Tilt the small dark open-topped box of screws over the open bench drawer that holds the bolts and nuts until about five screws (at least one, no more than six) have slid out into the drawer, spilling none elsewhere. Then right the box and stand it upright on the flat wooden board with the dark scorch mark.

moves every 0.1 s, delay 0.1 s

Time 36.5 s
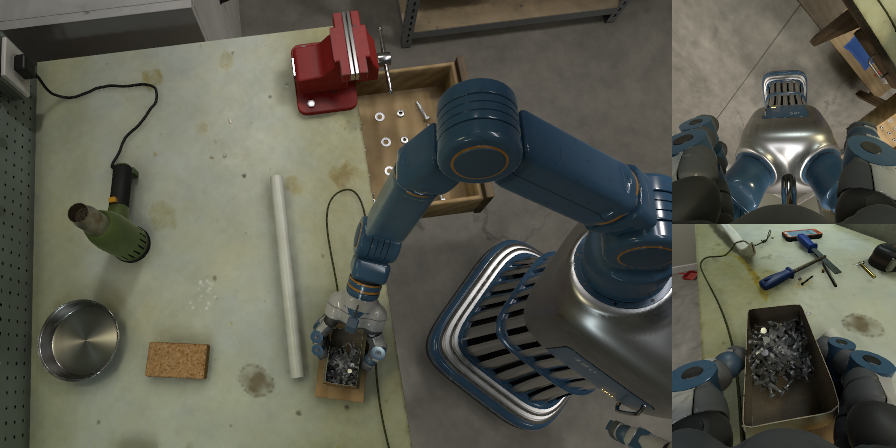C575 R499747256473551418406505533062t500456616i515537618m485543617e539648316 L599681217500600500421500562115t500572616i515429617m485429617e675610225

hold
R501498501
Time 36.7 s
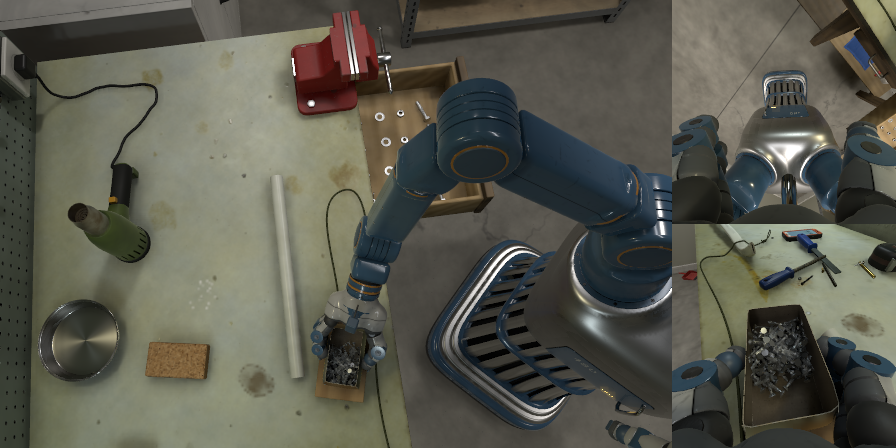C575 R499747256473551418406505533062t500456616i515537618m485543617e539648316 L599681217500600500421500562115t500572616i515429617m485429617e675610225

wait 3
R501500502
R501503503499499500500
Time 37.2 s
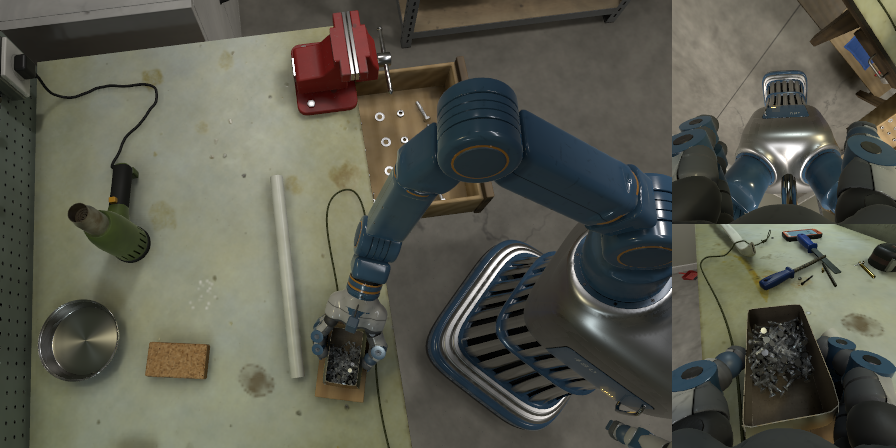C575 R499747256473551418406505533062t500456616i515537618m485543617e539648316 L599681217500600500421500562115t500572616i515429617m485429617e675610225

R500504503498498500500
R500504503
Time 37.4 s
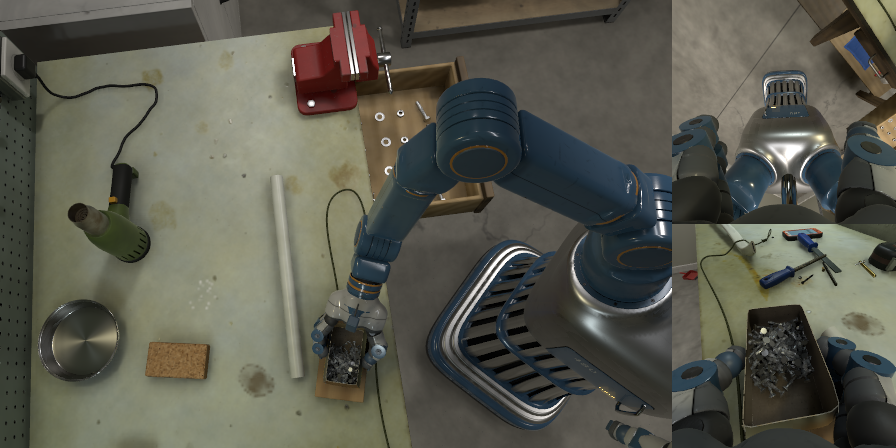C575 R499747257474551418406505533062t500456616i515537618m485543617e539648317 L599681217500600500421500562115t500572616i515429617m485429617e675610225

R501503502
R501504501
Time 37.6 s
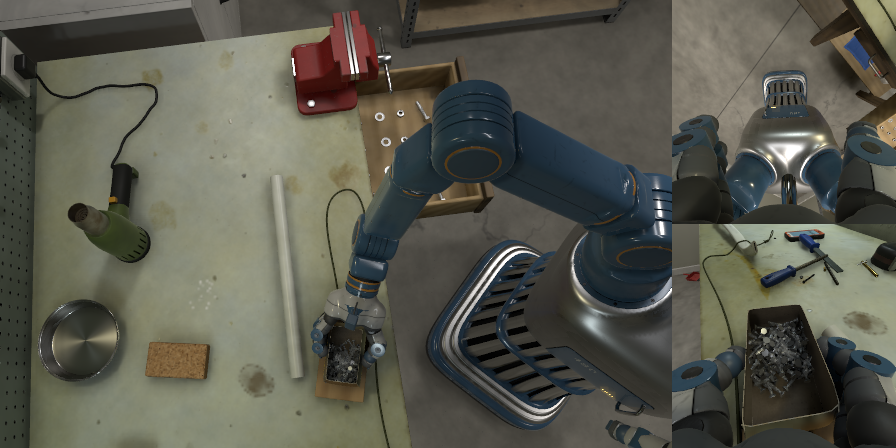C575 R499748257475549417405505531062t500456616i516536618m485543617e538650317 L599681217500600500421500562115t500572616i515429617m485429617e675610225

R500498501
hold
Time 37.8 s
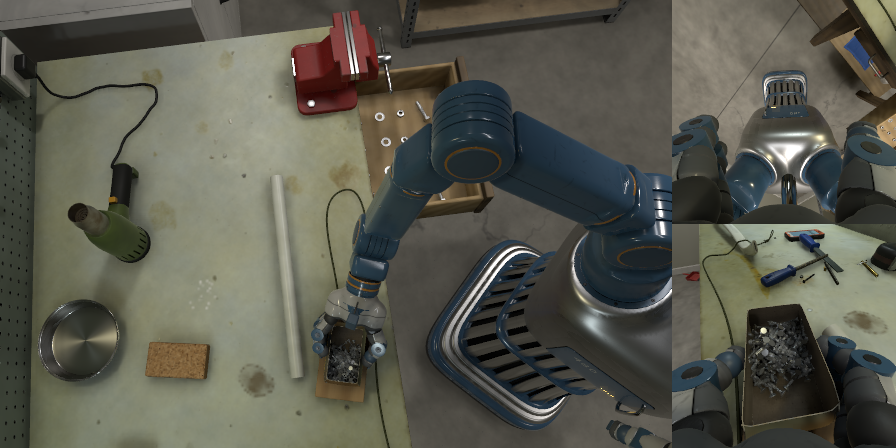C575 R499749257475549417405505532062t500456616i516536618m486544617e538650317 L600681217500600500421500562115t500572616i515429617m485429617e675610225

hold
hold
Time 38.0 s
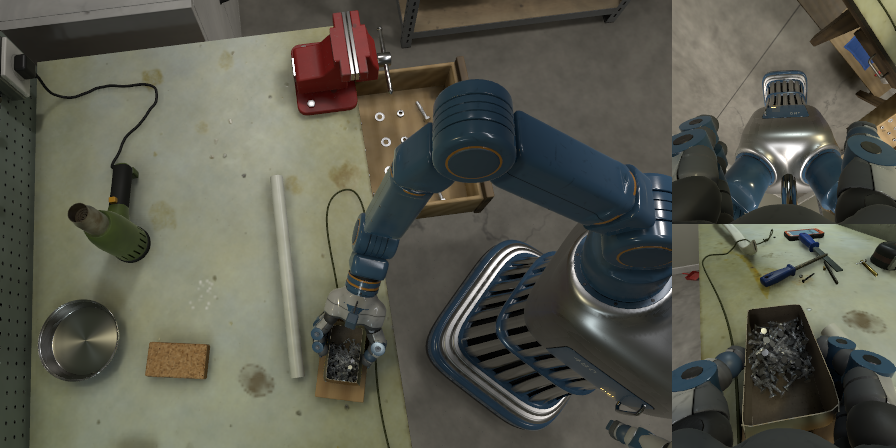C575 R499748258475550417405505532062t500456616i516536618m485544617e538650317 L599681217500600500421500562115t500572616i515429617m485429617e675610225

hold
R501499500
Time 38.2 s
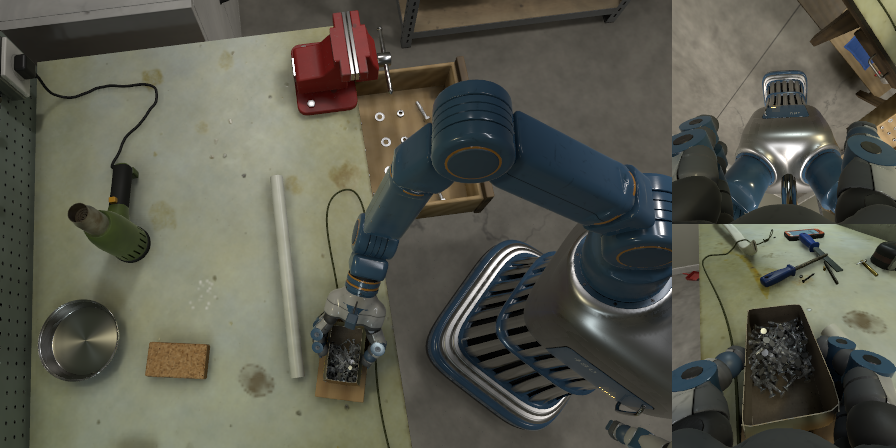C575 R499748258475550417405505532062t500456616i516536618m485544617e538650317 L599681217500600500421500562115t500572616i515429617m485429617e675610225

R501500500
R501502500
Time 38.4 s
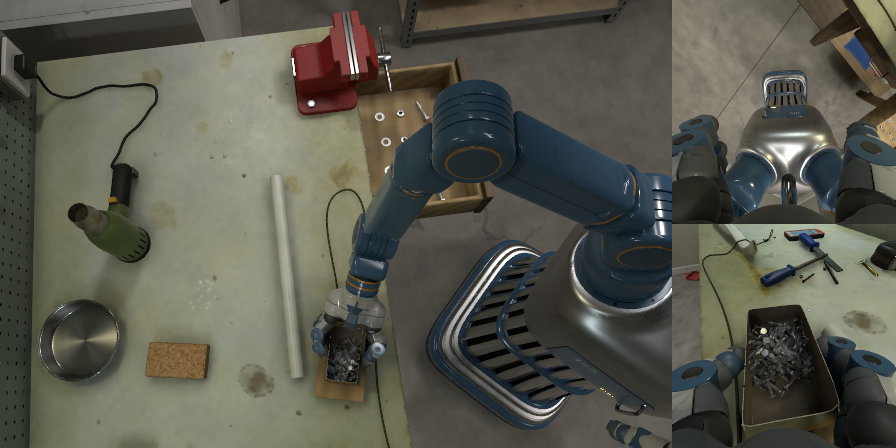C575 R499748258475550417405505532062t500456616i516536618m485544617e538650317 L599681217500600500421500562115t500572616i515429617m485429617e675610225

R501504501
R500499500
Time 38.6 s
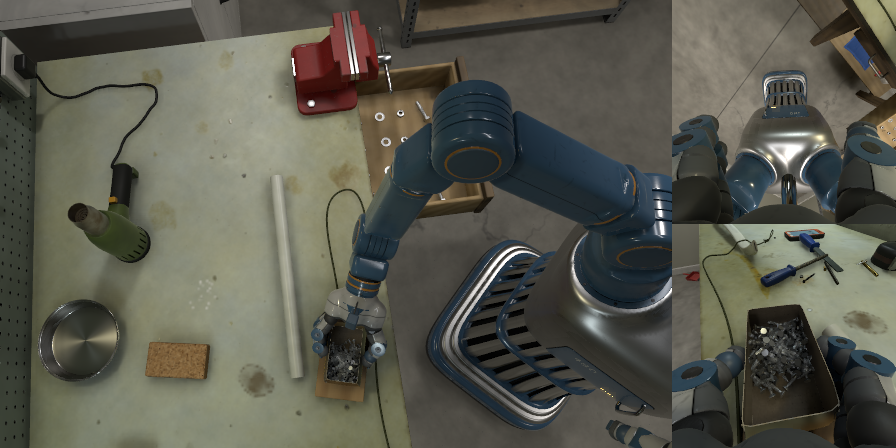C575 R499749257475549417405505532062t500456616i516536618m486544617e538650317 L600681217500600500421500562115t500572616i515429617m485429617e675610225

R500498500
R500499500
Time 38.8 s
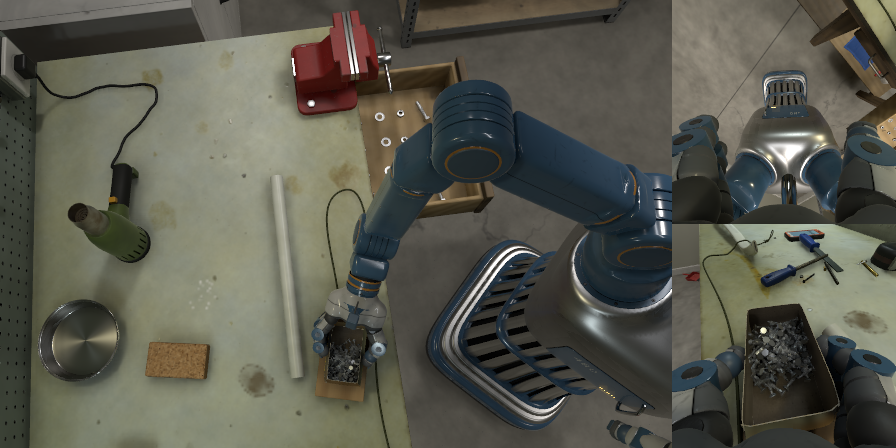C575 R499749258475550417405505532062t500456616i516536618m486544617e538650317 L600681217500600500421500562115t500572616i515429617m485429617e675610225

hold
hold
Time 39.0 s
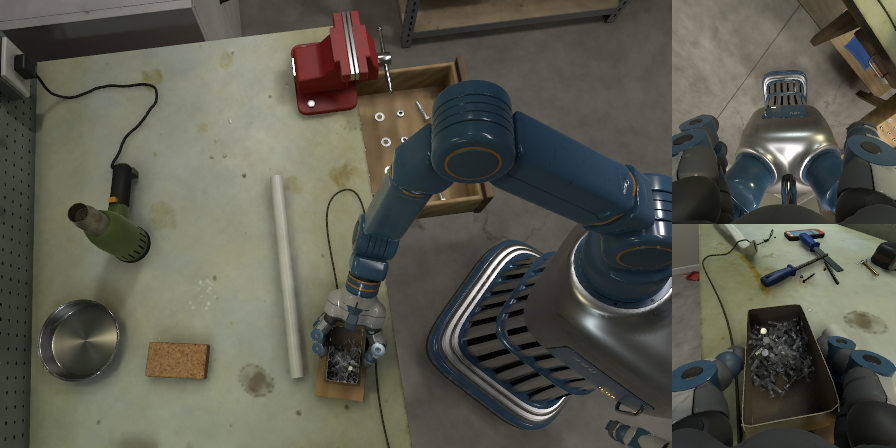C575 R499749257475550417405505532062t500456616i516536618m486544617e538650317 L599681217500600500421500562115t500572616i515429617m485429617e675610225

hold
hold
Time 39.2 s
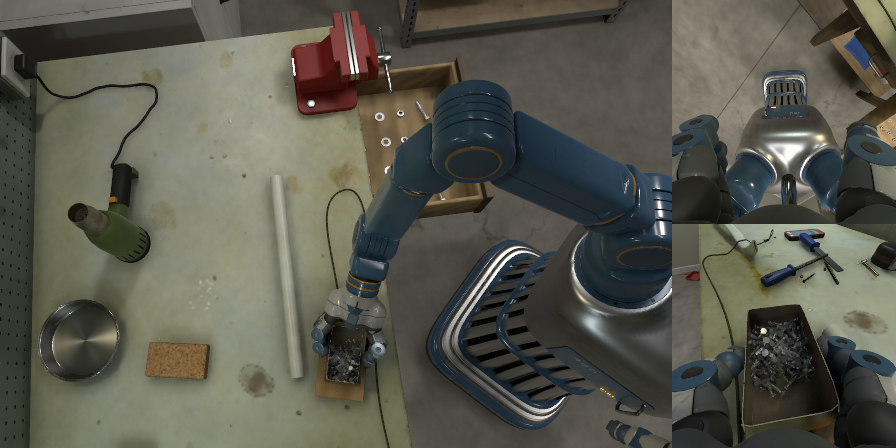C575 R499748257475550417405505532062t500456616i516536618m486544617e538650317 L599681217500600500421500562115t500572616i515429617m485429617e675610225

hold
Ri500478492m500486498
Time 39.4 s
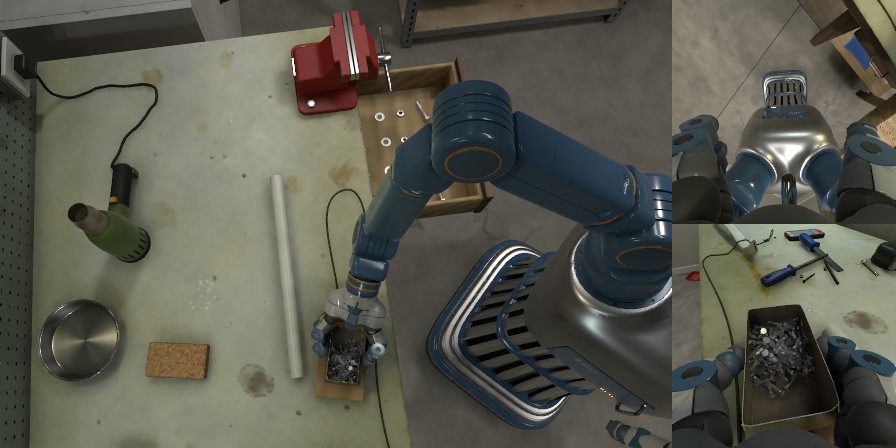C575 R499749257475550417405505532062t500456616i516536618m486544617e538650317 L599681217500600500421500562115t500572616i515429617m485429617e675610225

hold
R500500501t500513497i500488497m500493499
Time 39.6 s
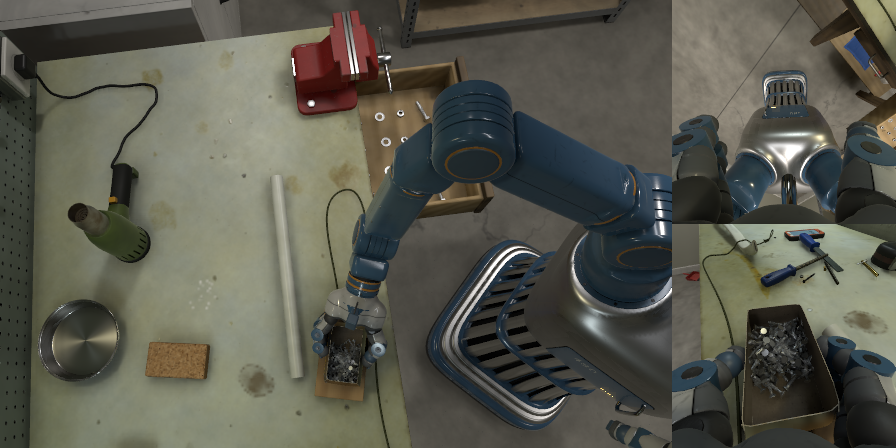C575 R499748257475550417405505532062t500456616i516536618m485544617e538650317 L599681217500600500421500562115t500572616i515429617m485429617e675610225

Rt500501500i500499500m500499500
Rt500499500i500501500m500501500
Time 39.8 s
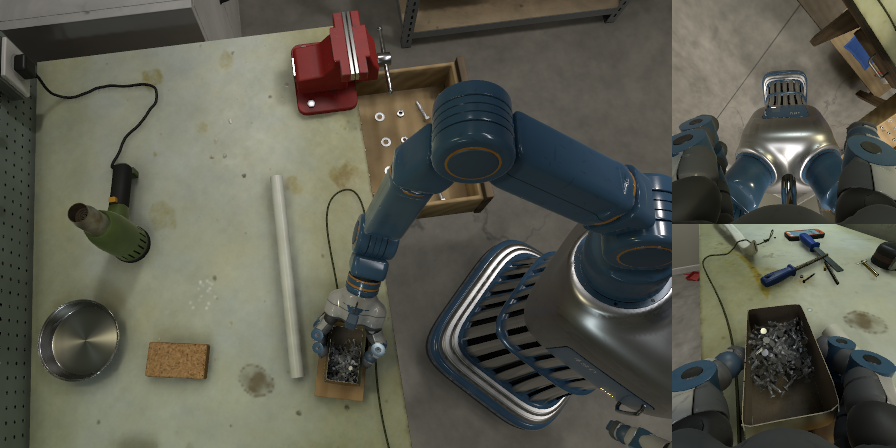C575 R499749257475550417405505532063t500455616i516537618m485544617e538650317 L599681217500600500421500562115t500572616i515429617m485429617e675610225

Rt500499500i500501500m500502500
Rt500499500i500502500m500502500
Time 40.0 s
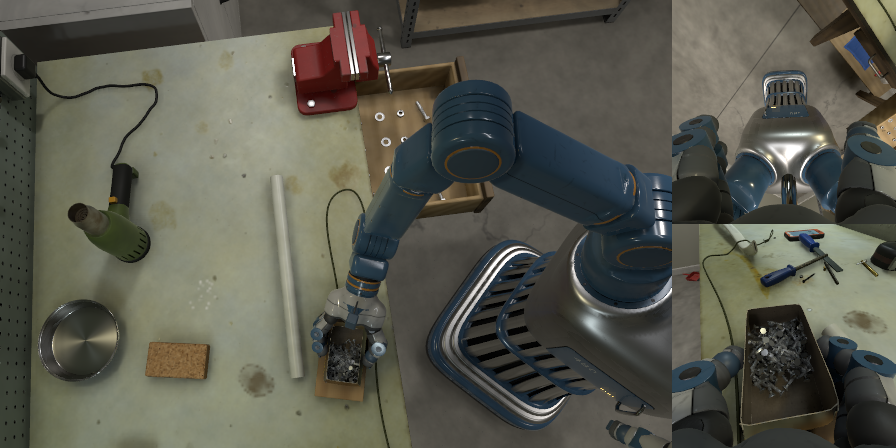C575 R499749258475549417405505532066t500453616i516538618m485545617e538650317 L599681217500600500421500562115t500572616i515429617m485429617e675610225

Rt500498500i500502500m500502500
Rt500492500i500513499m500509500
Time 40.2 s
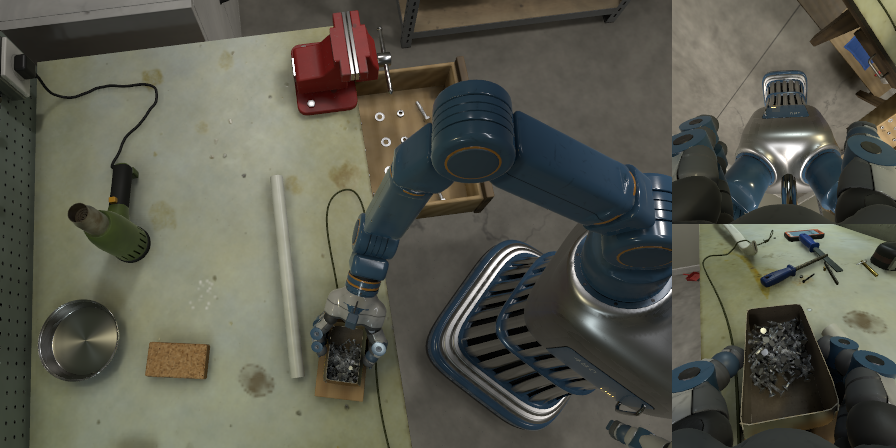C575 R499749258475549417405505532068t500452616i516539618m485546617e538650317 L599681217500600500421500562115t500572616i515429617m485429617e675610225

Rt500485499i499522498m500516499
Rt500485499i499519499m499518499
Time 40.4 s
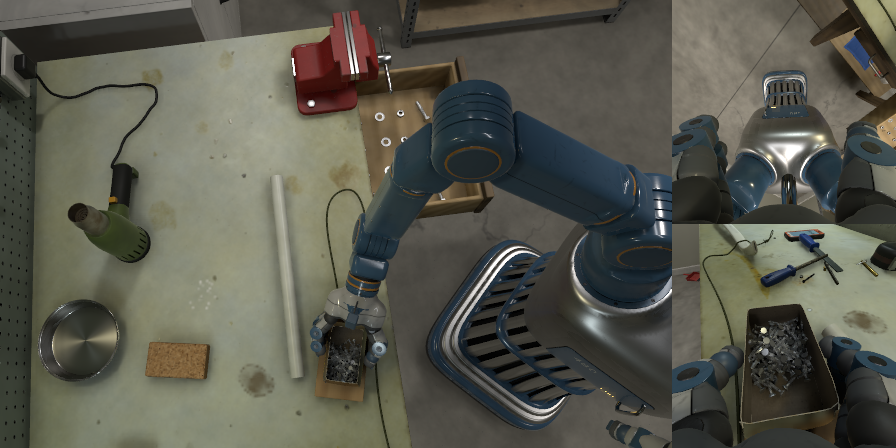C575 R499749258475549417405505532075t500449616i516543618m485550617e538650317 L599681217500600500421500562115t500572616i515429617m485429617e675610225

Rt500491499i499512499m499511499
Rt500497500i500504500m499502500
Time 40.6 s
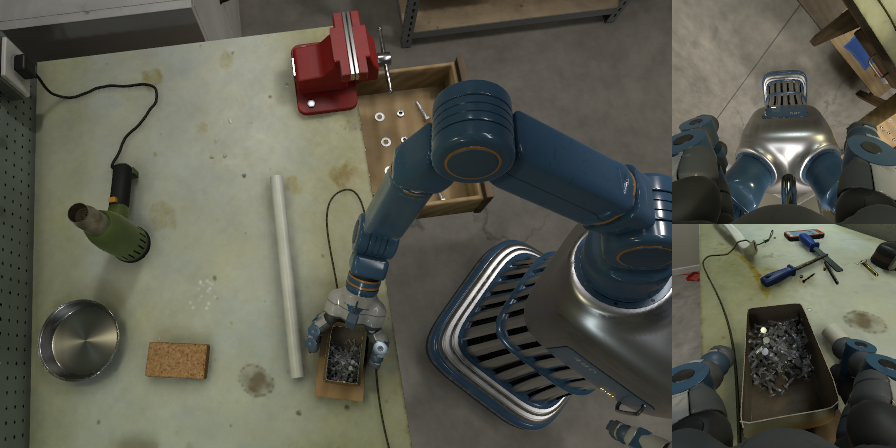C575 R499749258475549417405505532096t500439616i515556617m485560617e538650317 L599681217500600500421500562115t500572616i515429617m485429617e675610225

Rt500501500m500496500
Rt500502500
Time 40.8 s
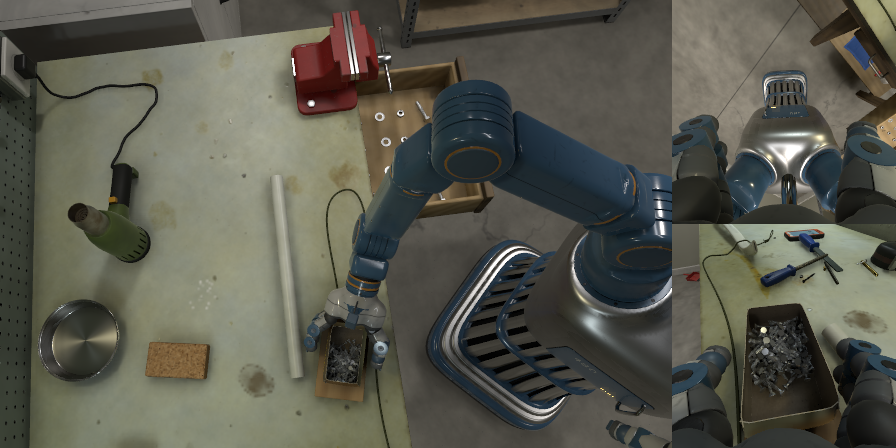C575 R499749258475549417405505532099t500438615i515558617m485562617e538650317 L599681217500600500421500562115t500572616i515429617m485429617e675610225

hold
R501497501
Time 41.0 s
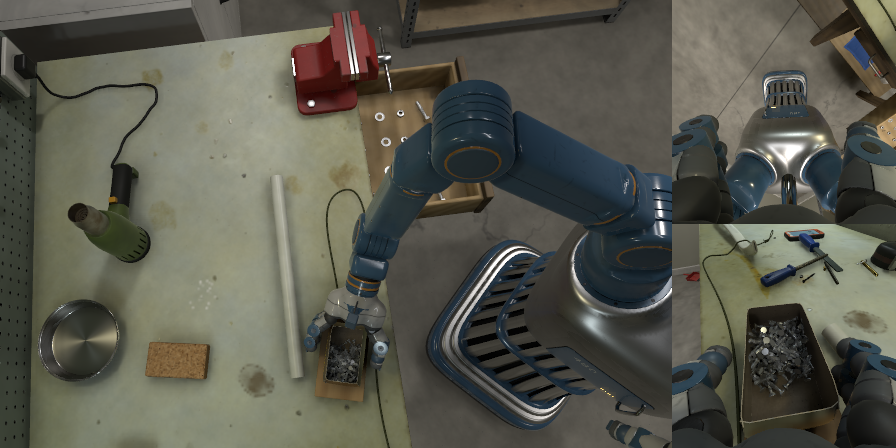C575 R499749258475549417405505532097t500439615i515558617m485559617e538650317 L599681217500600500421500562115t500572616i515429617m485429617e675610225

R502492503
R502484506
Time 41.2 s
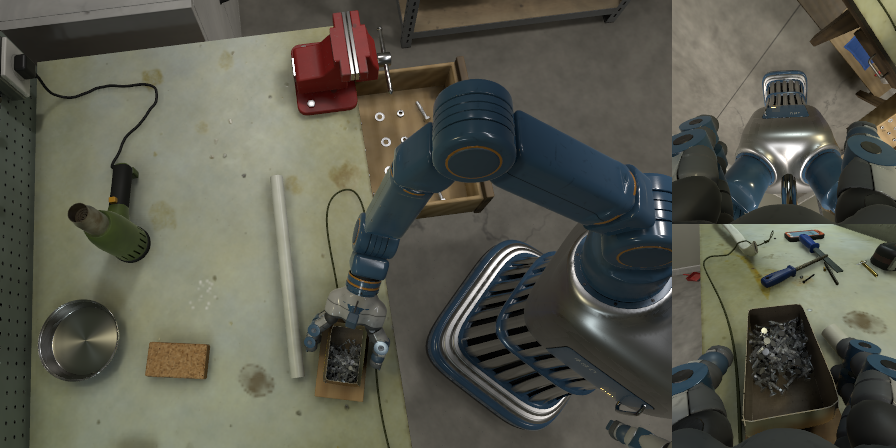C575 R499748258475549417405505532096t500440615i515558617m485558617e538650317 L599681217500600500421500562115t500572616i515429617m485429617e675610225

R503476509501500500500
R506468508504502499500
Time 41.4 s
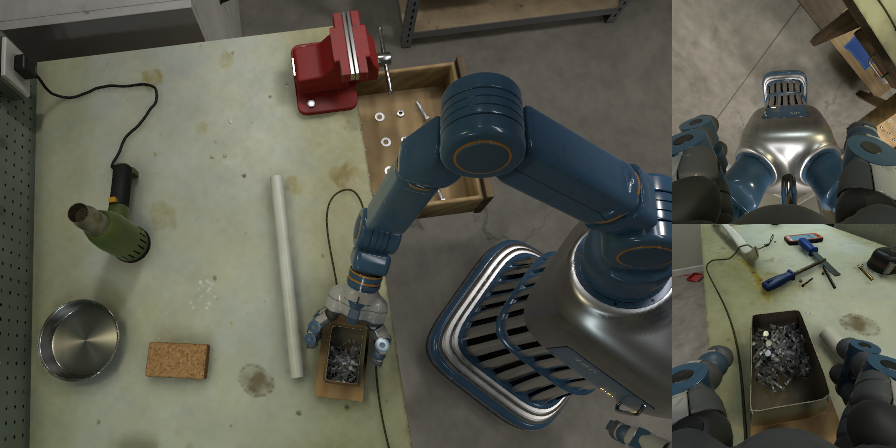C575 R499744259475550417405505532096t500440615i515558617m485558617e540647318 L599681217500600500421500562115t500572616i515429617m485429617e675610225

R510459503508506498500
R513456496511509497500
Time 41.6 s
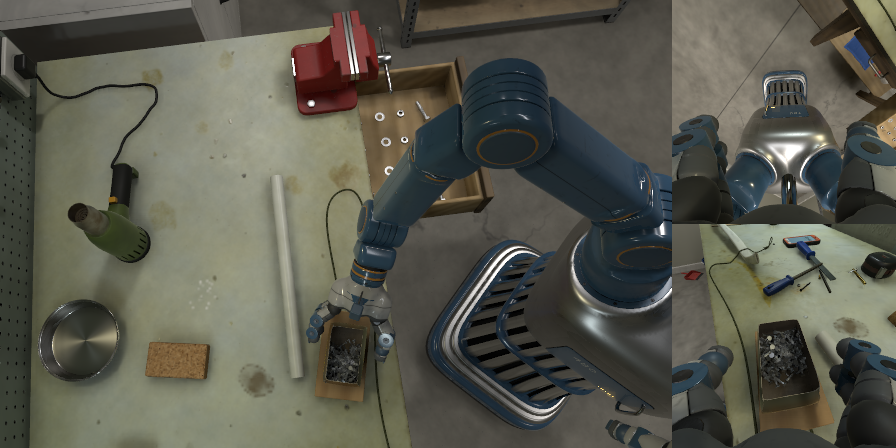C575 R501736261473553420406505535096t500440615i515558617m485558617e545640318 L599681218500600500421500562115t500572616i515429617m485429617e675610225

R515459491512511497500
R513466491512510497500
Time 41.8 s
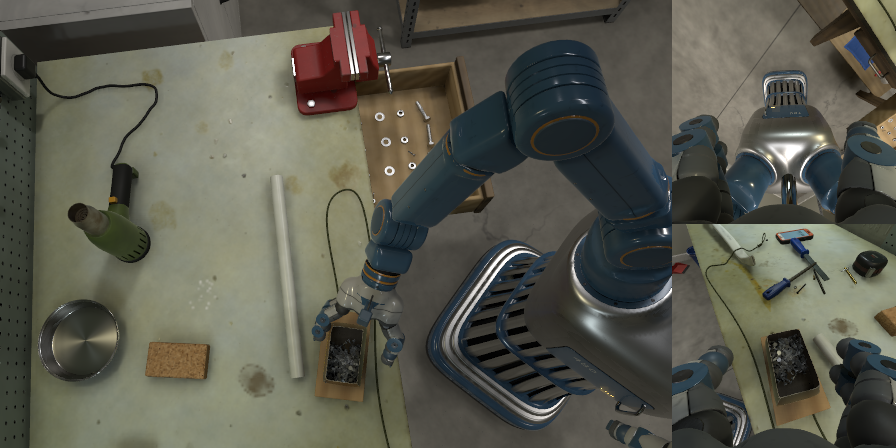C575 R504726260468561427409504542096t500440615i515558617m485558617e555629316 L600681217500600500421500562115t500572616i515429617m485429617e675610225

R510474492510508497500
R506483495507506498500
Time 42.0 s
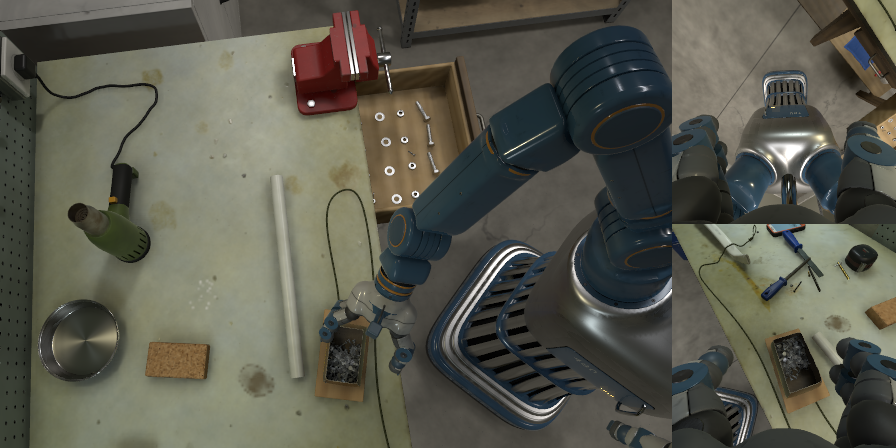C575 R507719258465568435413502549096t500440615i515558617m485558617e565621314 L600681217500600500421500562115t500572616i515429617m485429617e675610225

R502492498
hold
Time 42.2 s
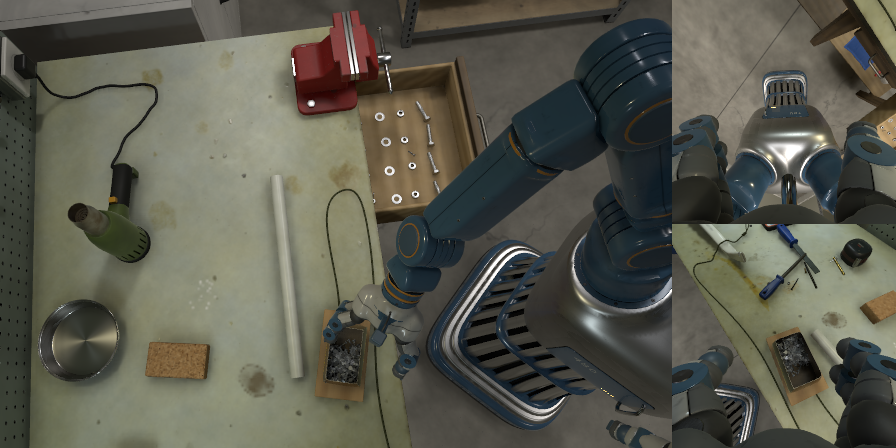C575 R508716257463571440415501553096t500440615i515558617m485558617e571618314 L600681217500600500421500562115t500572616i515429617m485429617e675610225

hold
hold
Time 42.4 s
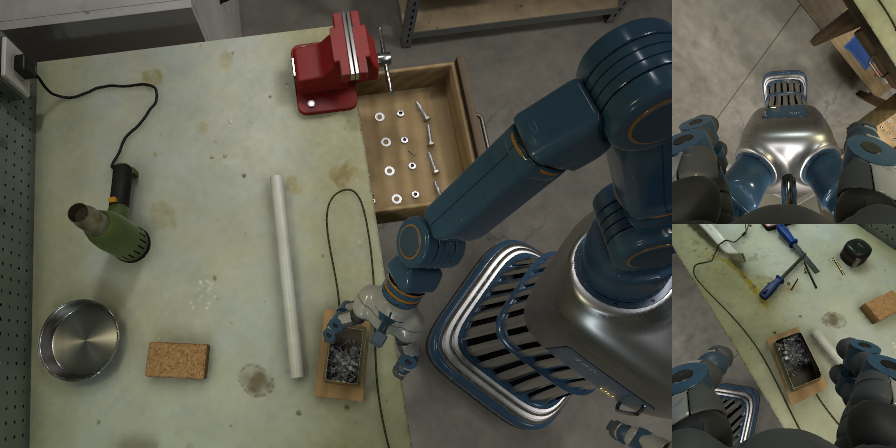C575 R508716257463571440415501553096t500440615i515558617m485558617e571618314 L599681217500600500421500562115t500572616i515429617m485429617e675610225

hold
hold
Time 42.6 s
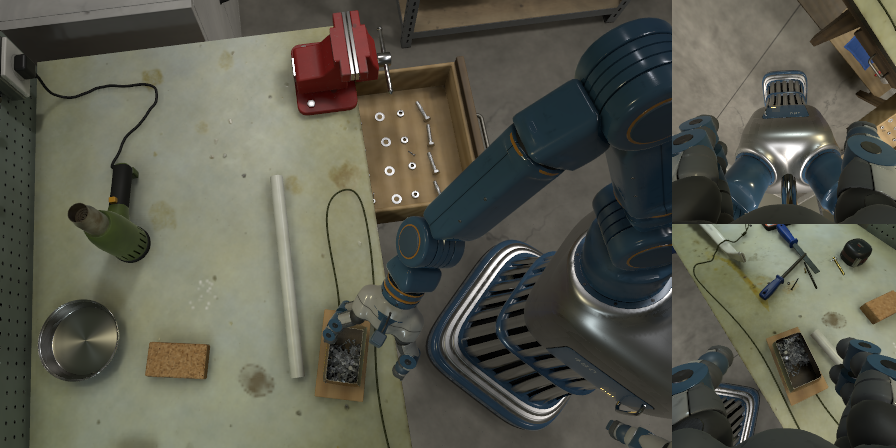C575 R508716257463571440415501552096t500440615i515558617m485558617e571618314 L599681217500600500421500562115t500572616i515429617m485429617e675610225

hold
hold
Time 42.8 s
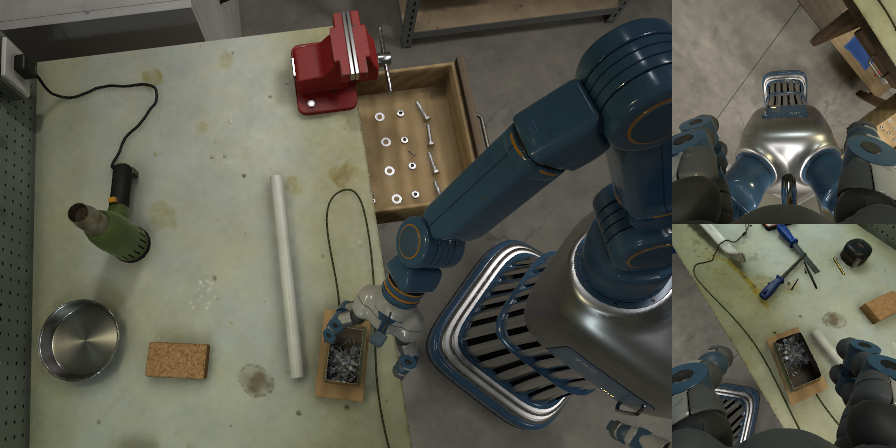C575 R508716257463571440415501552096t500440615i515558617m485558617e571618314 L600681217500600500421500562115t500572616i515429617m485429617e675610225

hold
hold
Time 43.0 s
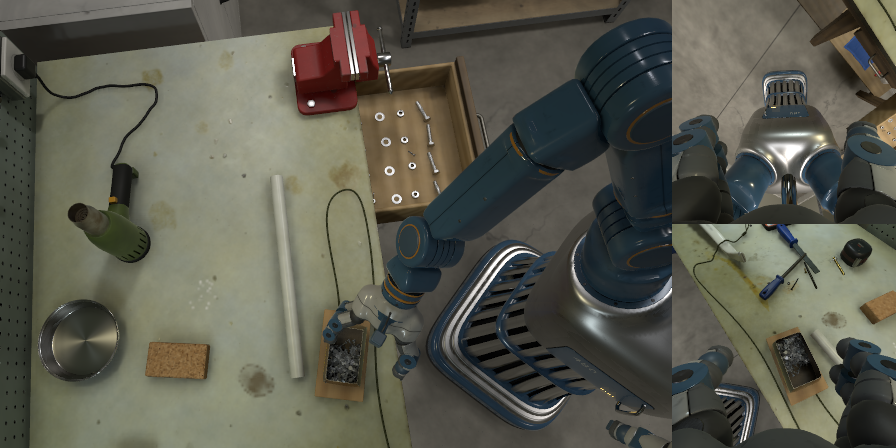C575 R508716257463571440415501552096t500440615i515558617m485558617e571618314 L599681217500600500421500562115t500572616i515429617m485429617e675610225

hold
